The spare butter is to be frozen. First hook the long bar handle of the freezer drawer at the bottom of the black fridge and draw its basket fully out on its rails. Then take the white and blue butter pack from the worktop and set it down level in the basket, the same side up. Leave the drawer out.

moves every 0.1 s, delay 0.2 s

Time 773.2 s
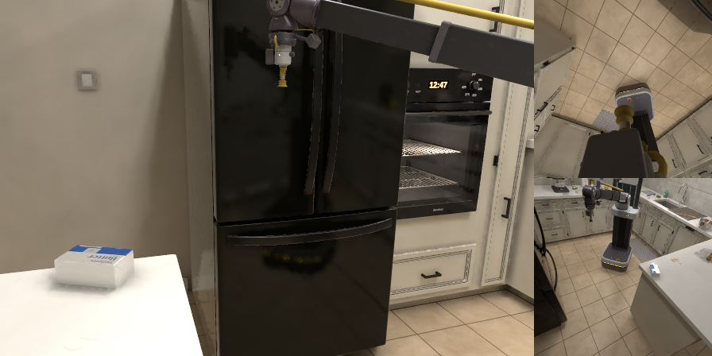C514 R510507522500600500546500589040e531466511

hold
R503505504500499500500
R509513511501497500500
R516523521502495500500
R522531529502494500500
R526537534502493500500
R527539536503492500500
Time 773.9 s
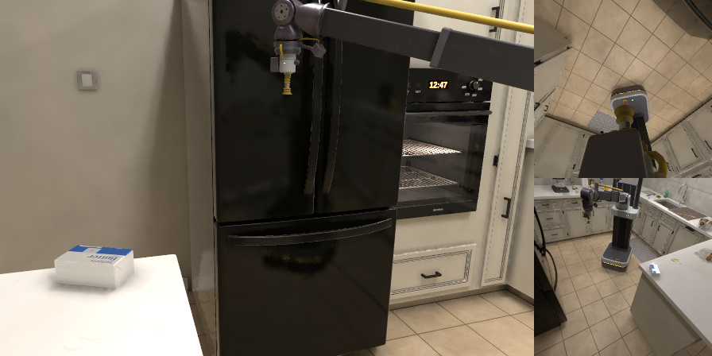C514 R514514528500600502542499591040e534470514

R527540535503491499500
R527539535503491499500
R527539535503492500500
R527539535503492500500
R527539535503492500500
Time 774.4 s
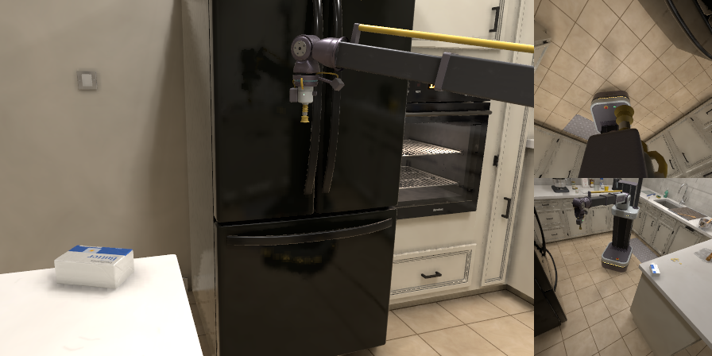C514 R528533546500600506528494596040e547487527

R527539536503492500500
R527538535503492500500
R527539535503492500500
R526539535503492500500
R526539535503492499500
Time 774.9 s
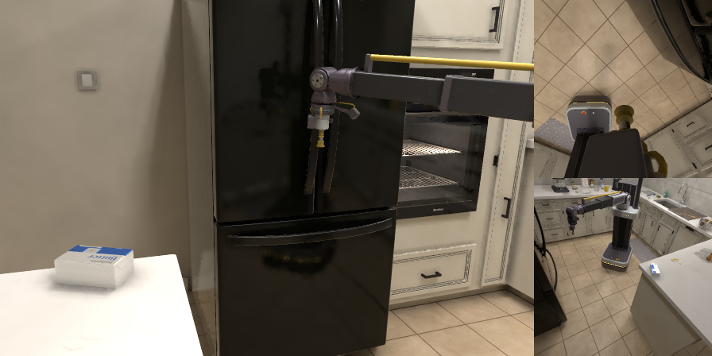C514 R542553563499599511515490598040e560505540

R527539536504492499500
R527539535503492500500
R527539535503492500500
R527539535503491500500
R527540535503491500500
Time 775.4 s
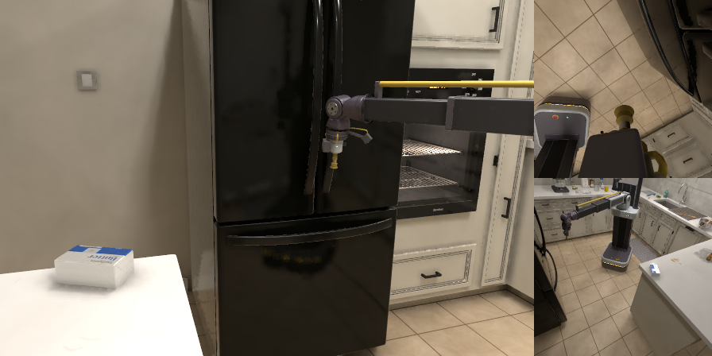C514 R555573581497599515501485599040e572523554

R527539535503492500500
R527539535503492499500
R527539535503492499500
R527538536503492500500
R526539535503492500500
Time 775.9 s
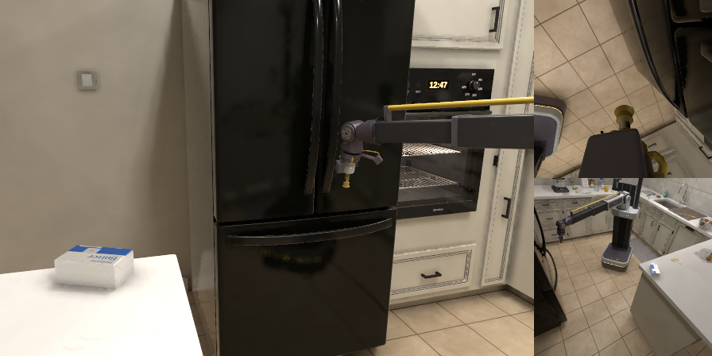C514 R569593599495598520486480597040e585541568

R524539535503492500500
R521539535503491500500
R515538536503493500500
R508538537
R500533532
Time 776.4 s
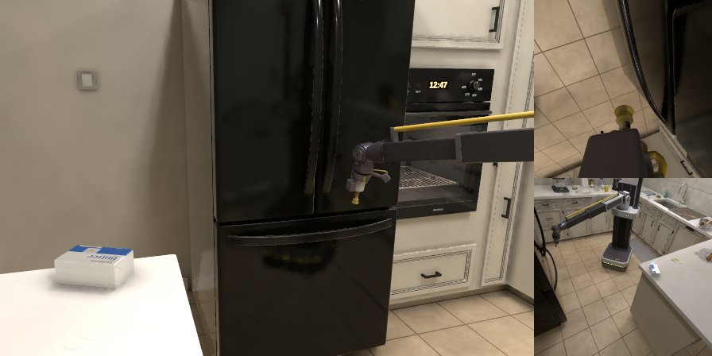C514 R581613616492597524472475593040e597559583

R496525524
R496514515
hold
hold
hold
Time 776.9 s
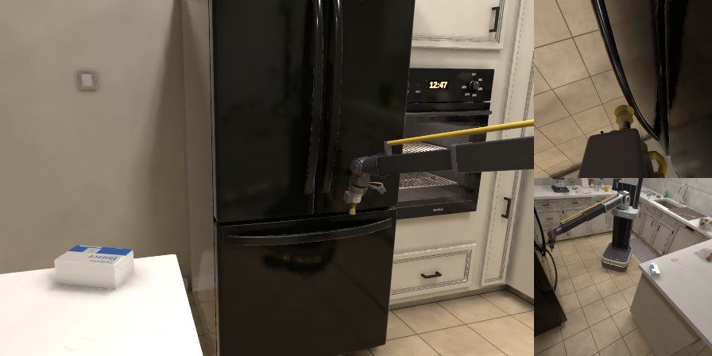C514 R581626629492597525470474592040e598573596

hold
R498508507
R496517515
R494526521
R493528522
R494525519
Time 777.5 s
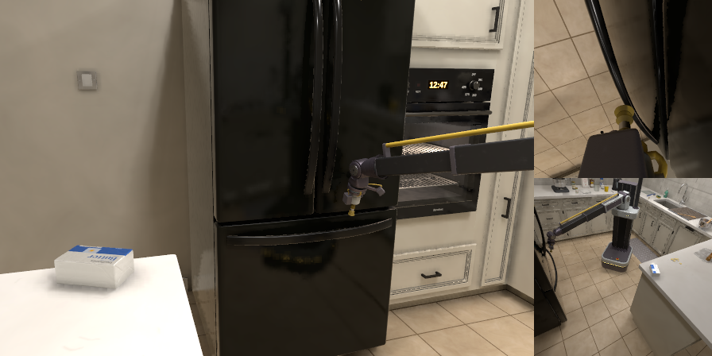C514 R581629632492597525471474592040e597576599

R496522513
R498521507
R499520504
R500518502
R500516501
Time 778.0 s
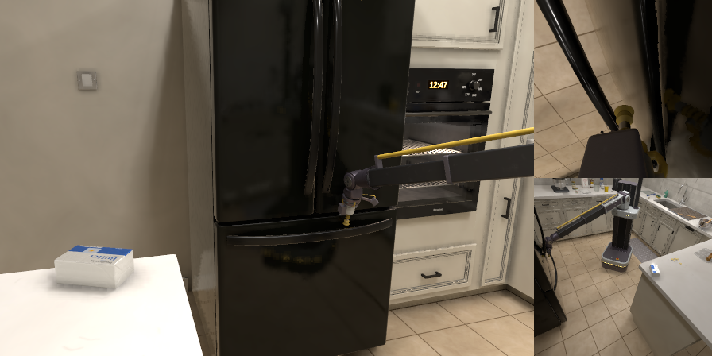C514 R578641640492597525471474592040e594587607

R500516501
R500517501
R501514497
R502508492
R503502488
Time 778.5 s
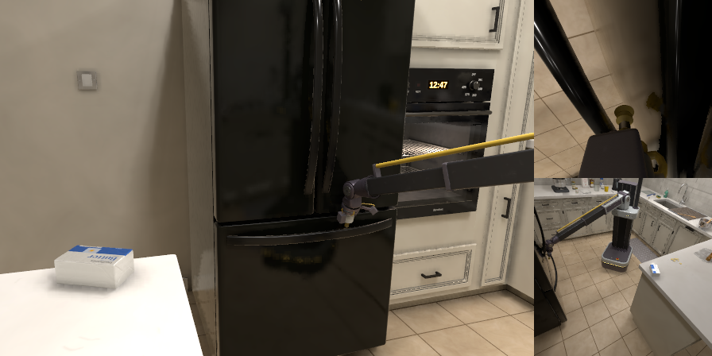C514 R578650641492597525471474592040e594595608

R505501484
R507501479
R510501472
R513501463
R515501455
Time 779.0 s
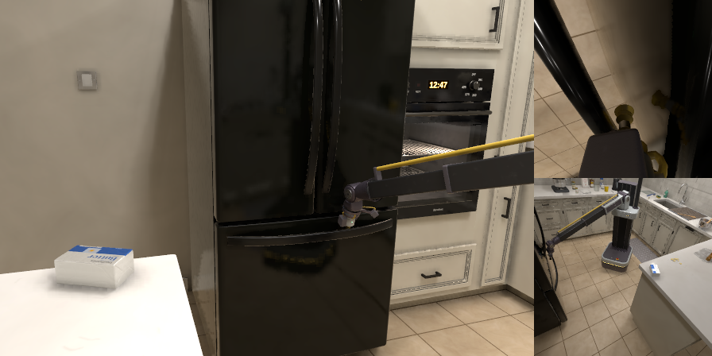C514 R579652638492597524471475592040e595596606

R517501447501500500500
R520501440
R521500437
R521500436
R521501436
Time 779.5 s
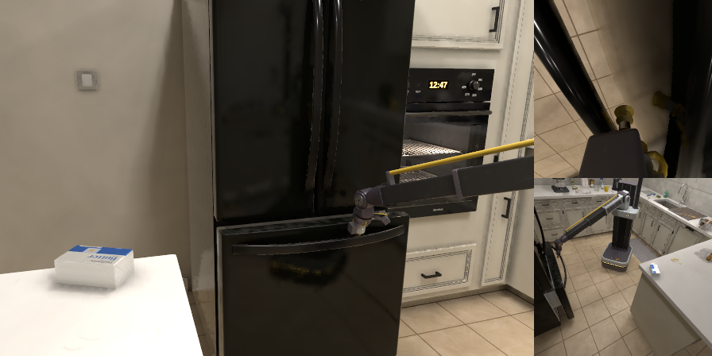C514 R586652617492597524470475592040e601596585

R521501436
R521500437
R521500437
R521500437
R521500437
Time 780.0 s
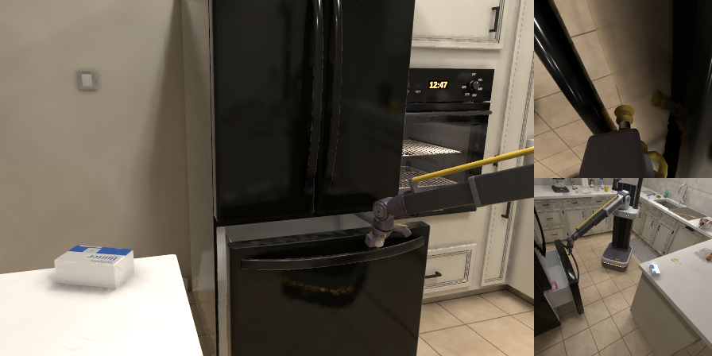C514 R595652588492597524470475592040e611595557

R521500438
R520500438
R519500443
R517501449
R513500461
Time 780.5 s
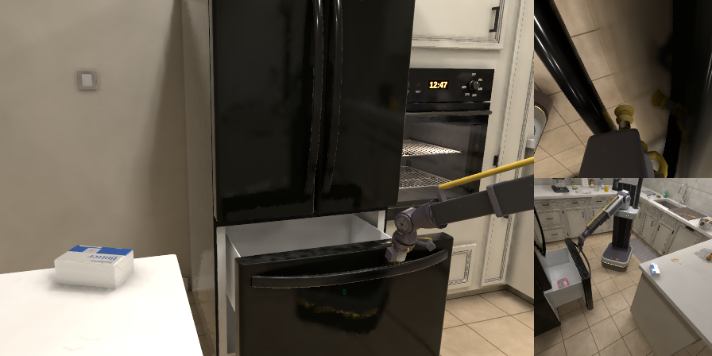C514 R604652559492597524470475592040e621593529

R509500473
R506499483
R505500487
R504500490
hold
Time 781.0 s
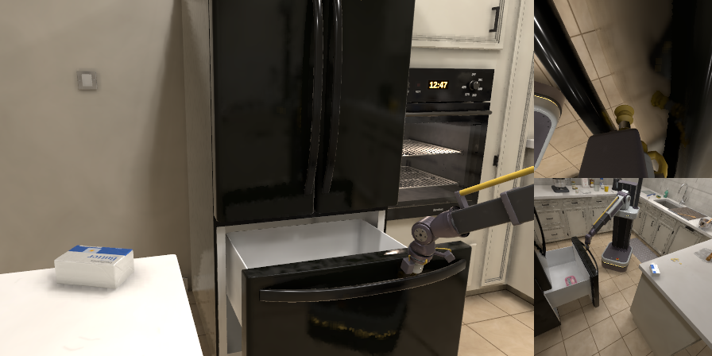C514 R610652541492597525470474592040e627593513

hold
hold
R501492499
R500482502
R500468501
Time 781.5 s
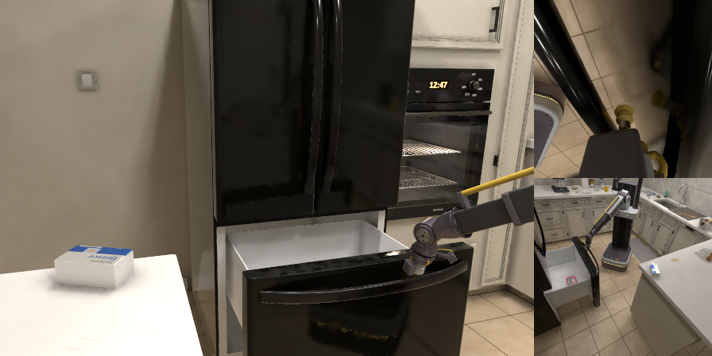C514 R610652540492597524470475592040e627592511

R500460500
R498455497
R493453495
R484455491499501500500
R476458488
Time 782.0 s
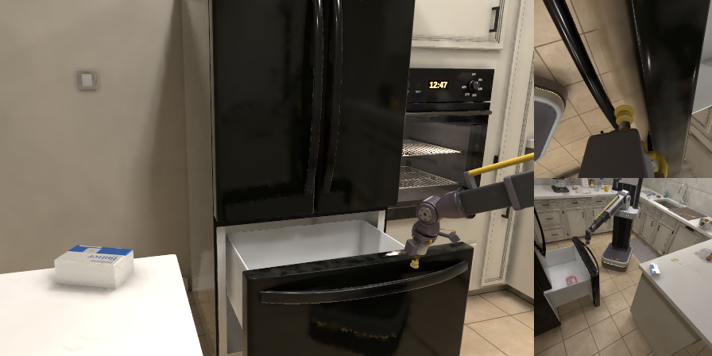C514 R610634539492597524470474592040e628579510

R465462484498501501500
R458464481498502501500
R454466480497502501500
R454467481497502501500
R454467481
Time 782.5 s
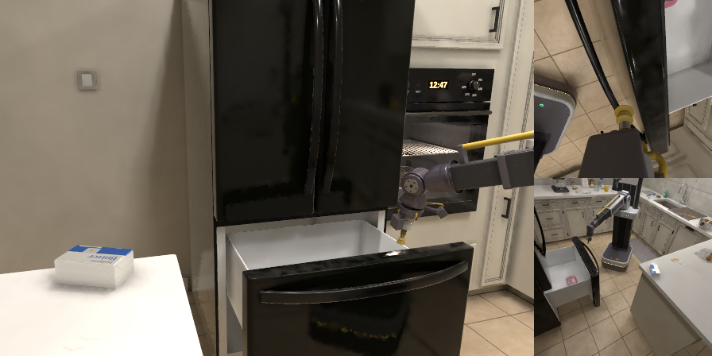C514 R594613532492597522473477593040e617561505

R454466480498502501500
R454466479497502501500
R454467479497502502500
R454468479497502502500
R454469477
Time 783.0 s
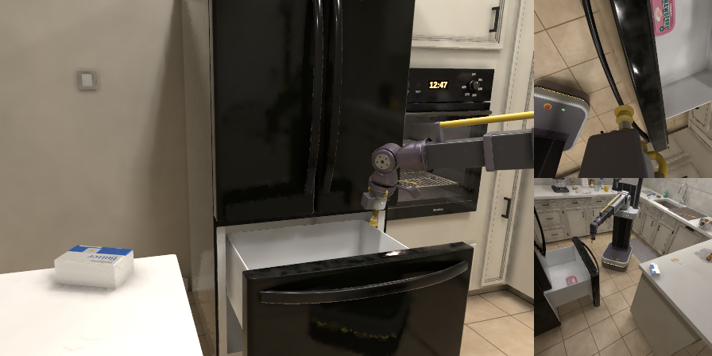C514 R571596522491598518476480595040e597546499

R454470476498501501500
R454471474497502501500
R454472472497502501500
R454474471497502501500
R454476469
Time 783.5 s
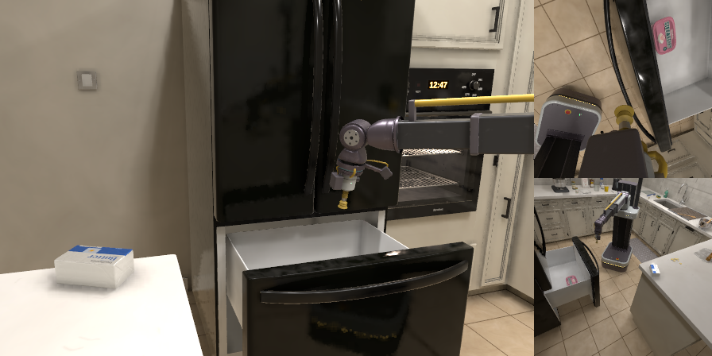C514 R547581510490598514480484597040e576533491

R455478468498502501500
R455479465497502501500
R456480464497502501500
R457482463497502501500
R457483461497502501500
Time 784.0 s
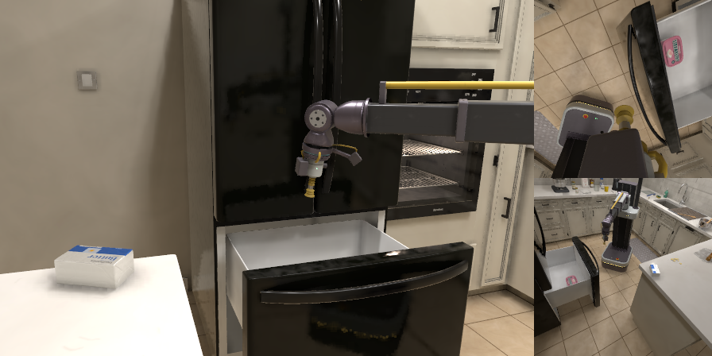C514 R524569493489599510483488598040e555522480

R458486460497502501500
R458487459497501501500
R459489458497501502500
R459490456497502501500
R460492455498502501500
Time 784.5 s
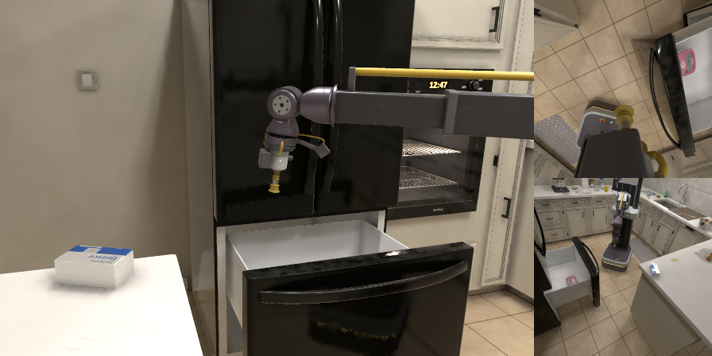C514 R503562474488599506486492599040e534515465

R460492455498502501500
R460492455497502501500
R460492455497502501500
R460492455497502501500
R461492455
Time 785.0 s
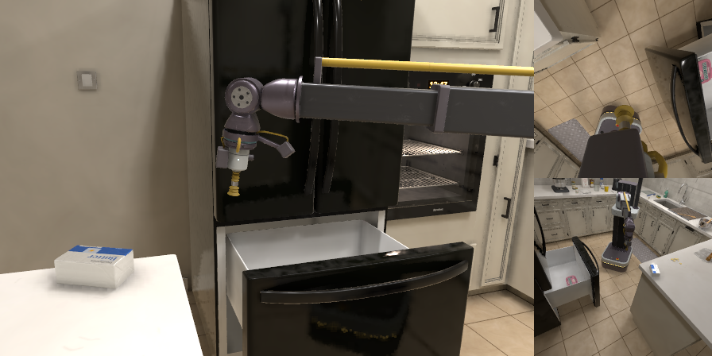C514 R482557451487599503490496599040e515511448

R461492455497501501500
R460492455497502501500
R460492455497502501500
R460492455498502501500
R462493457498502501500
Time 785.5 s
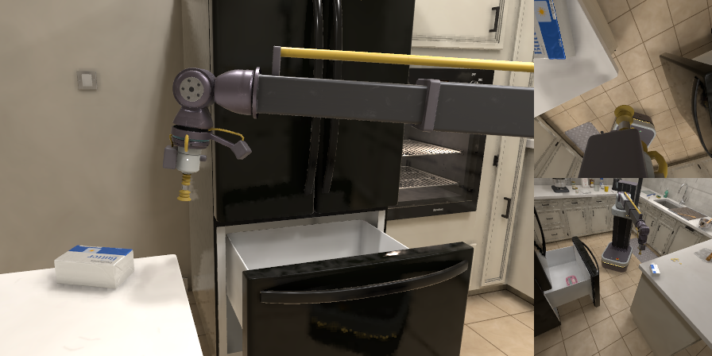C514 R462553428485599499493500600040e496507430

R464493459498502501500
R471494468498501501500
R480496477498501501500
R490498489
R497499496
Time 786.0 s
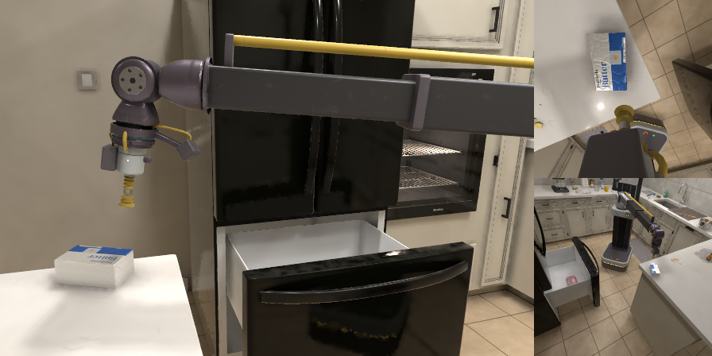C514 R445550409484599496496503600040e478504412

hold
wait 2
R501512500500500500460
R501525500
R501532500
R501530500
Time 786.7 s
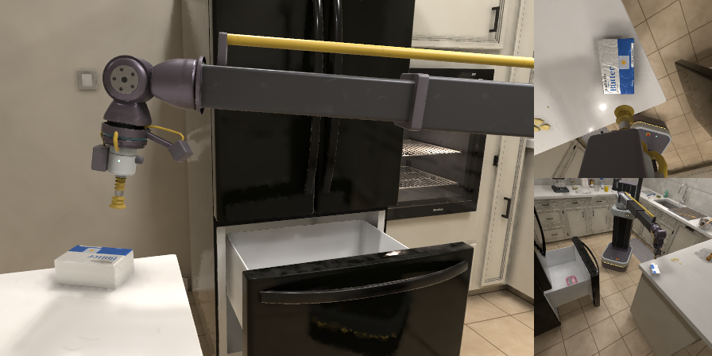C514 R443551407483598495496504600040e476505410

R502524500
R501520500
R500516500
R500515500
R500510500
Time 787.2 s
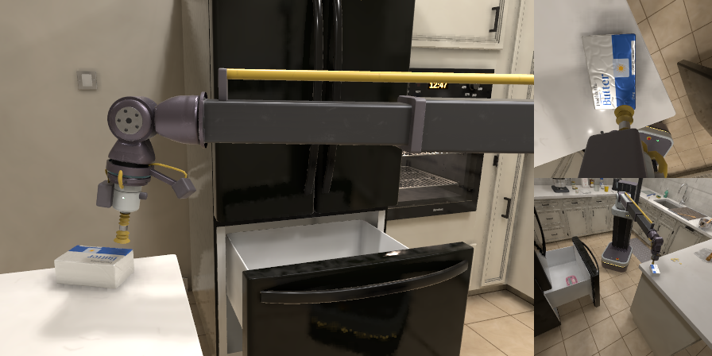C514 R444565407483598495496504600000e477517410

hold
hold
R500500500
hold
R501493500
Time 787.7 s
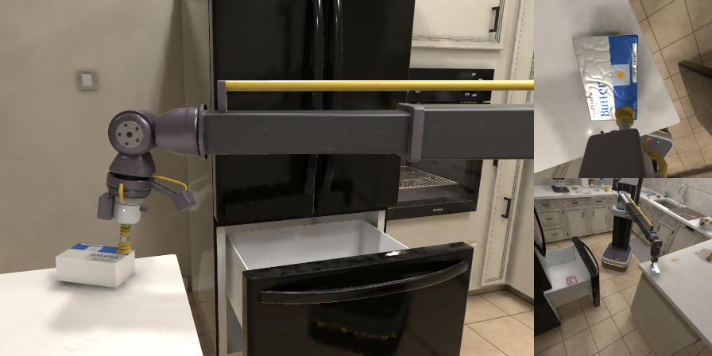C514 R444569407484599495496504600000e476521410

R503482500
R507468503
R511459507
R517462515500501501500
R524476525500503501500
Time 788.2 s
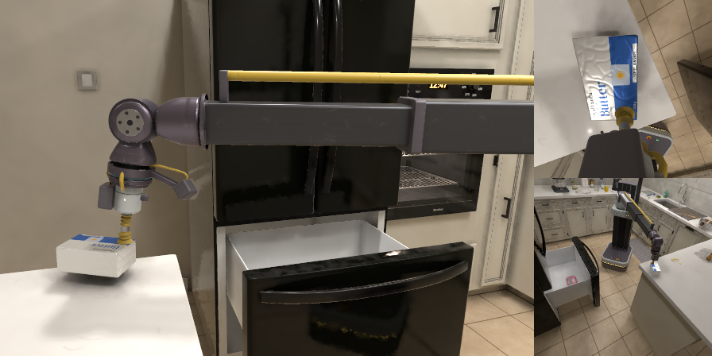C514 R445563407484599495496504600000e478516410

R529491535500506500500
R533503542500507500500
R534510545500507500500
R535512547500507500500
R535511547499507500500
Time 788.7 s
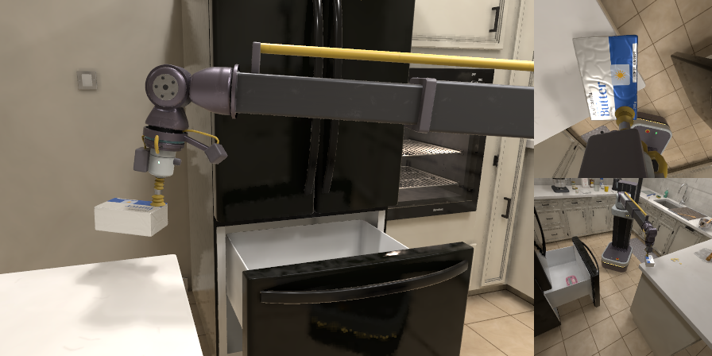C514 R457553421484599496503504600000e490507422

R536511547500507500500
R536512547500507500500
R535512546500507500500
R535512546500507500500
R535512546500507500500
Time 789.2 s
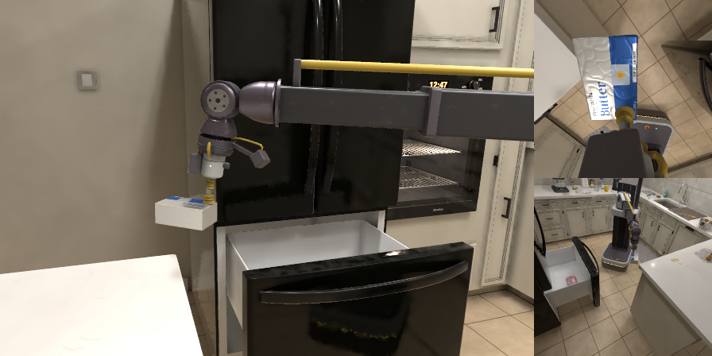C514 R475560444484599498515504599000e507513442

R535512546500507500500
R535512546500507500500
R535511546500507500500
R535512546500507500500
R535512547500508500500
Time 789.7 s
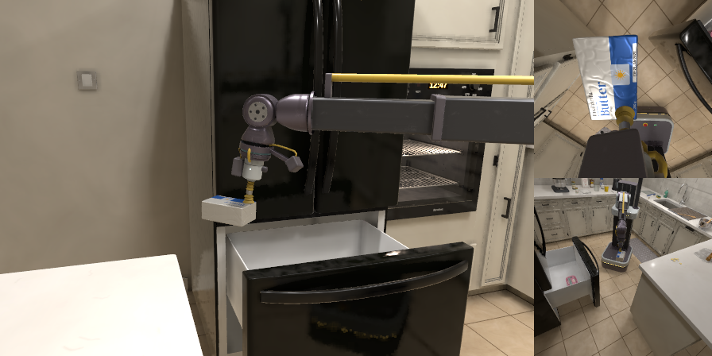C514 R493566467484599499527505596000e524519461

R535512547500507500500
R535511546500507500500
R535511546500507500500
R535512546501507500500
R535512546501507500500
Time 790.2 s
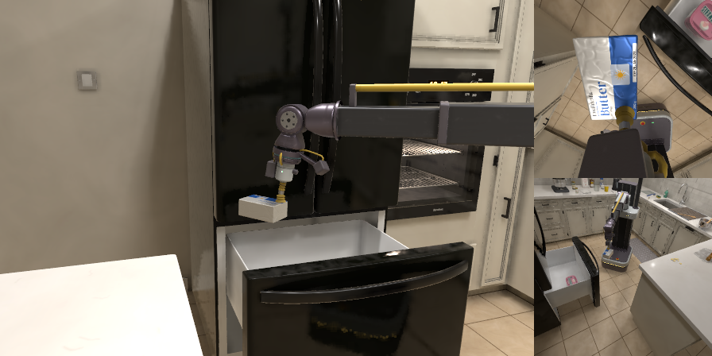C514 R510573491485599501539505592000e540524481

R536512546500507500500
R535511546500507500500
R535512547500507500500
R535512547500507499500
R535512546500507499500
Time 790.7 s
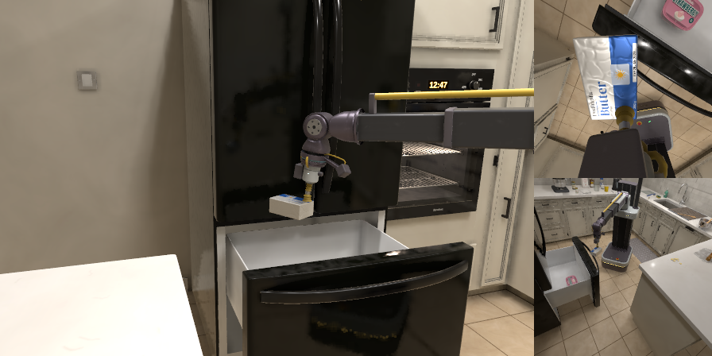C514 R528579514486599502550505586000e556530500

R535511546501507500500
R535511546501507500500
R535512546500507500500
R535512546500507500500
R535512546500507500500
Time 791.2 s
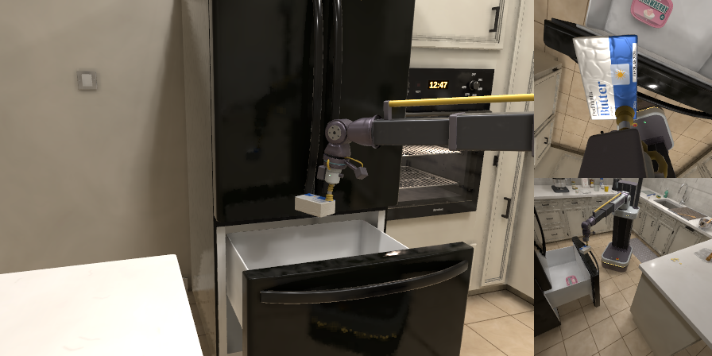C514 R546585537488599504561504579000e571535520

R535511546501507500500
R534512546501507500500
R535512546500507500500
R535512546500507500500
R535511546500507500500
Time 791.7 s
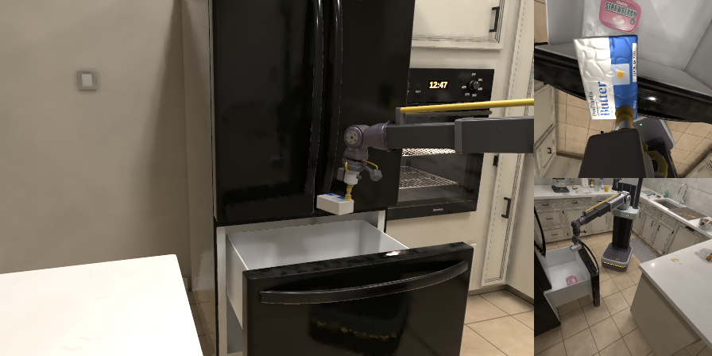C514 R564592560489599505570504571000e586541540

R535511546501507499500
R535511546501507499500
R535512546500507500500
R535512546500507500500
R535512546500507500500
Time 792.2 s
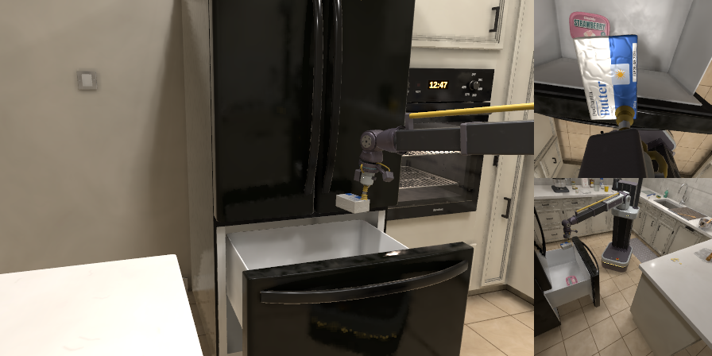C514 R581598583491599506578503562000e600547560

R534512545501507500500
R533511543501507500500
R528509537500506500500
R521506528500504500500
R513503517501502500500
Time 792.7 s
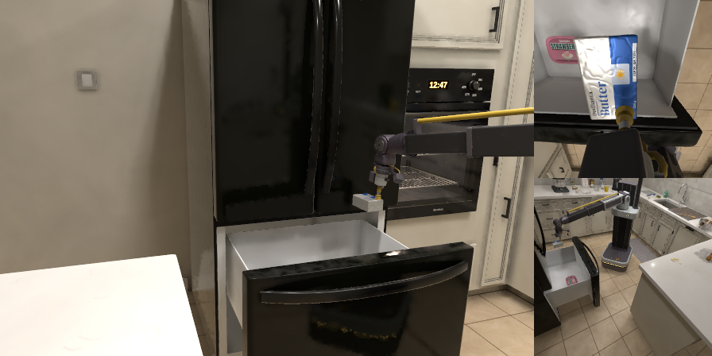C514 R599605606492599507585503552000e615553581

R506501507501501500500
hold
hold
hold
R500501500
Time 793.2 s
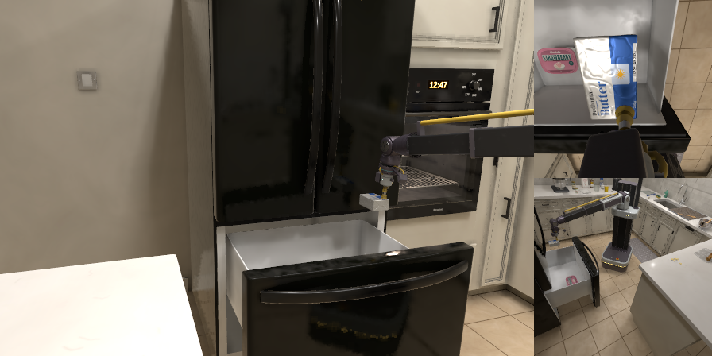C514 R605607614493599507587503548000e620555589

R500507500e499508500
R500514500e499514499
R500517500e499517499
R500512500e499512499
hold
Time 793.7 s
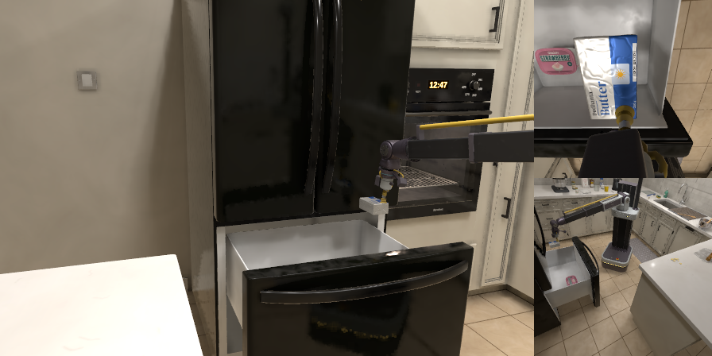C514 R605611614493599507587503549000e620558589

hold
hold
hold
R500510502
R499523504
R499538507
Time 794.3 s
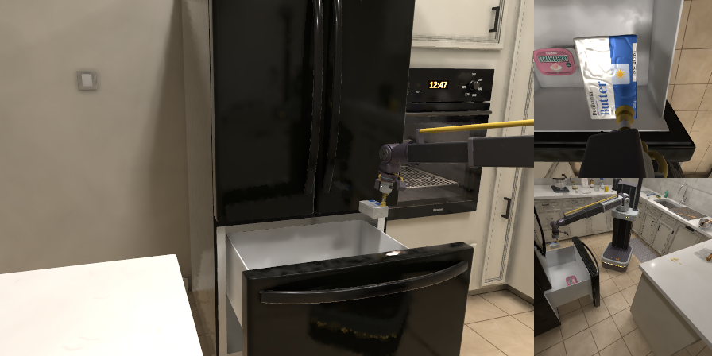C514 R605614614493599507587503549000e620561589

R499547509
R500553510501500500500
R499554510
R499555509
R499555510
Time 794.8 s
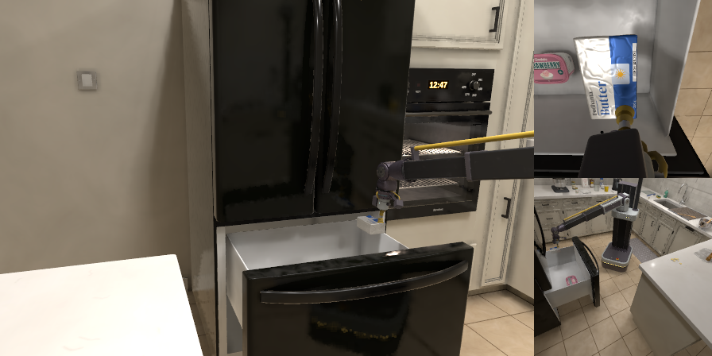C514 R605633618493599507587503549000e619578593

R500554510499500500500
R500555510498500498500
R499554510497500497500
R498554510496500496500
R499555510496500496500
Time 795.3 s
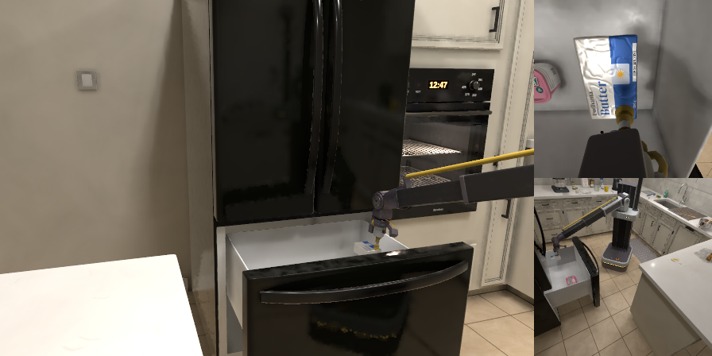C514 R604661623494600506587502549000e617604599

R499554510496500496500
R500552509496500496500
R499548509496500496500
R499538507497500497500
R499528505498500498500
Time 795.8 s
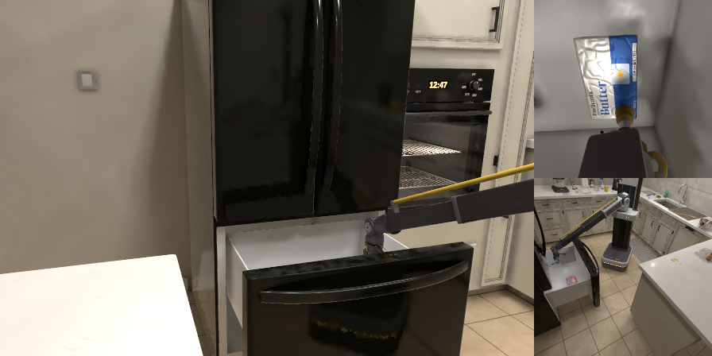C514 R604689628501600498587500548000e613630609

R500519502499500499500
R500515502
R500512501
R500511500
R500507500
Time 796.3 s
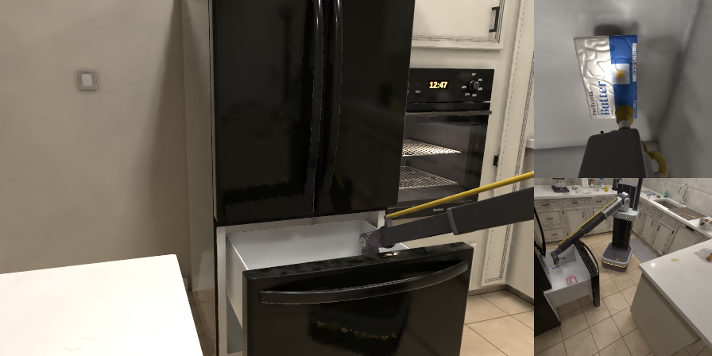C514 R604704630505600494587498548000e611644613

hold
hold
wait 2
R500501500
R501503500
R501504500
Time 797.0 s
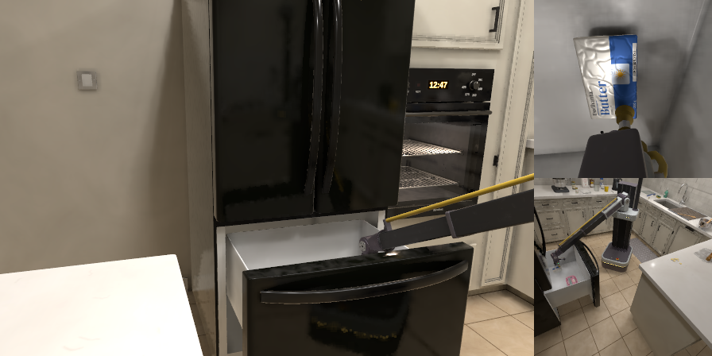C514 R604707630505600494587498548000e610647614

R500504500
R500503500
R500498500
hold
hold
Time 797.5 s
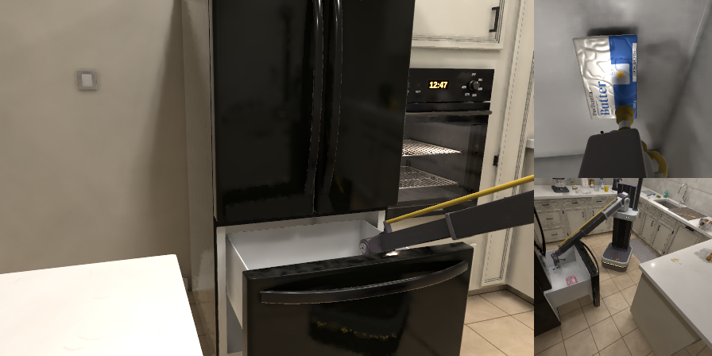C514 R604709630505600495587498548000e611649613

hold
hold
hold
R500500500500500500530
hold
hold
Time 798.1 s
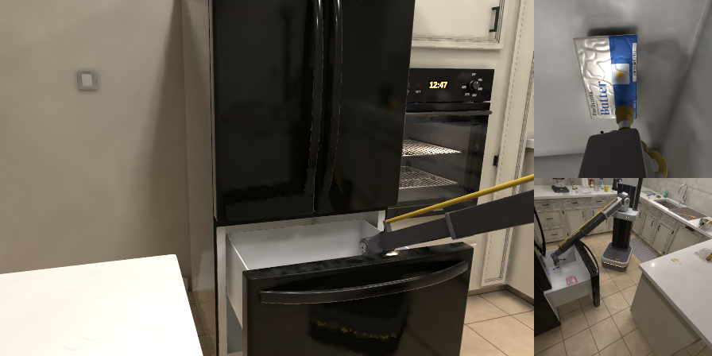C514 R604708631505600494587498548000e611648614

hold
hold
hold
R500498500
R500488499
R500477499
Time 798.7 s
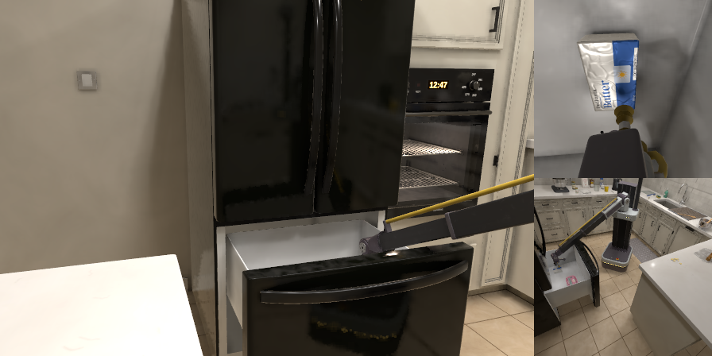C514 R604708631505600494587498548040e611648614

R500467497
R501461495
R501453492
R501448490
R501445490
